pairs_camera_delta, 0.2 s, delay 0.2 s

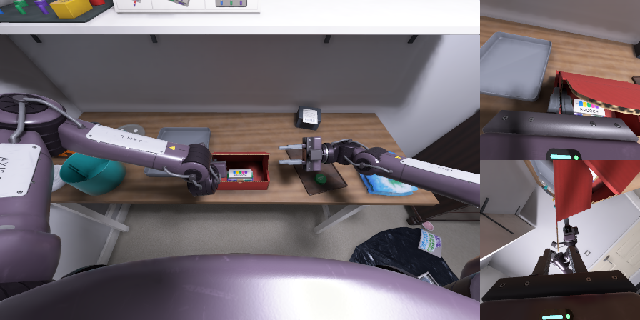R 143 -17 558, -100 4 7, 4 99 13, 36. L -103 10 649, -1 -25 97, 100 -8 -1, 2. Base. Head 0 54. Camera 677, 0 -58 -82

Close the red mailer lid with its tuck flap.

R: position x=-54 y=-3 z=-2 rotation rx=-2.7 ry=-3.9 rz=+2.2 grip=-36 | L: position x=-1 y=+0 z=+1 rotation rx=-0.2 ry=+0.3 rz=-0.2 grip=-2 | base forward=+0 left=+0 turn_left=+0.0 | head pan=-0.1 tilt=+0.0
